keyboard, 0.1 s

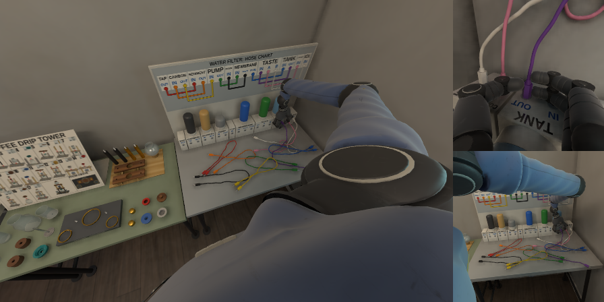R 445 852 930, 29 95 13, -89 32 -33, 12, tips 0 -19 158, 15 14 160, -15 17 159. Base. Head -34 52. Camera 905, 0 79 62, 100 0 0

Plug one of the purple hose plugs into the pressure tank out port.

> r1 s1 z17 thumb 0 -2 0 index 0 2 0 middle 0 2 0
